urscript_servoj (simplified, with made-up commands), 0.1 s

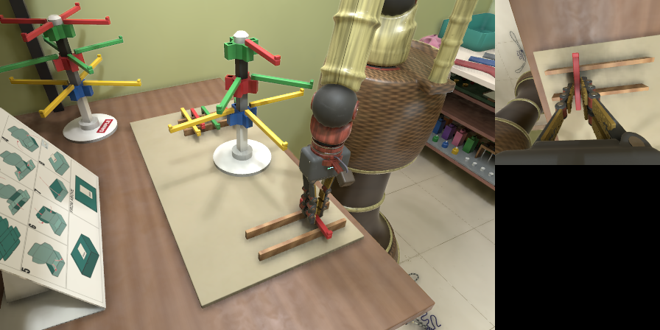R joints -48 32 28 97 -1 22 132, 393 399 56, 1 0 -100, 99 11 1, 15. Torso joints 262. Base. Camera 685 897 634, -20 -76 -62, -97 25 0
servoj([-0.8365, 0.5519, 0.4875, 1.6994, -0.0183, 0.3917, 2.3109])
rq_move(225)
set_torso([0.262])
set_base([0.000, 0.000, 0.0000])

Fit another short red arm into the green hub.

servoj([-0.8370, 0.5508, 0.4897, 1.7017, -0.0189, 0.3862, 2.3117])
rq_move(255)
